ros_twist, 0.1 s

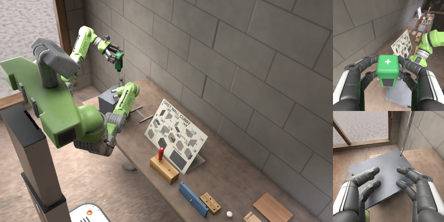R 568 335 1066, 13 76 -64, 99 -17 0, 37, tips 18 -27 147, 18 26 147, -18 26 147, -18 -26 147. L 629 413 1273, 45 -76 -48, -87 -50 -2, 35, tips 19 24 146, 18 -27 146, -18 -26 146, -18 25 146. Base. Camera -284 -970 2340, 53 52 -67, 75 -65 8

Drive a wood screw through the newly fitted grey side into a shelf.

right_twist: {linear: {x: 0.000, y: 0.000, z: 0.000}, angular: {x: 0.00, y: 0.00, z: 0.00}}
right_gripper: {position: 0.038}
right_thumb: {thumb_x: 0.000, thumb_y: 0.000, thumb_z: 0.000}
right_index: {index_x: 0.000, index_y: 0.000, index_z: 0.000}
right_middle: {middle_x: 0.000, middle_y: 0.000, middle_z: 0.000}
right_ring: {ring_x: 0.000, ring_y: 0.000, ring_z: 0.000}
left_twist: {linear: {x: 0.000, y: 0.000, z: 0.000}, angular: {x: 0.00, y: 0.00, z: 0.00}}
left_gripper: {position: 0.020}
left_thumb: {thumb_x: 0.000, thumb_y: 0.000, thumb_z: 0.000}
left_index: {index_x: 0.000, index_y: 0.000, index_z: 0.000}
left_middle: {middle_x: 0.000, middle_y: 0.000, middle_z: 0.000}
left_ring: {ring_x: 0.000, ring_y: 0.000, ring_z: 0.000}
cmd_vel: {linear: {x: 0.000, y: 0.000}, angular: {z: 0.00}}
